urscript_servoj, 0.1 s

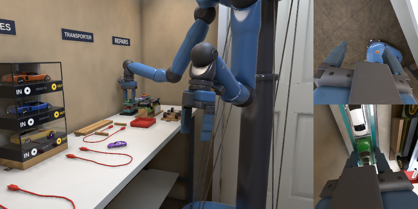R joints 36 23 83 0 -106 83, 479 -503 92, 0 0 -100, -88 48 0, 46. L joints 41 -9 133 0 -114 -24, 312 413 144, 14 11 -98, 29 -96 -7, 94. Torso joints 717. Base. Camera 508 1064 356, -13 -97 -19, -99 13 -1
servoj([0.6246, 0.4030, 1.4510, 0.0012, -1.8516, 1.4434]) # right
rq_move(130) # right
servoj([0.7075, -0.1549, 2.3165, 0.0018, -1.9842, -0.4210]) # left
rq_move(0) # left
set_torso([0.717])
set_base([0.000, 0.000, 0.0000])

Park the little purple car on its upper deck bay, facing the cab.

servoj([0.6234, 0.4084, 1.4820, 0.0012, -1.8876, 1.4446]) # right
servoj([0.7085, -0.1551, 2.3163, 0.0023, -1.9840, -0.4218]) # left
set_base([0.000, 0.000, -0.0001])
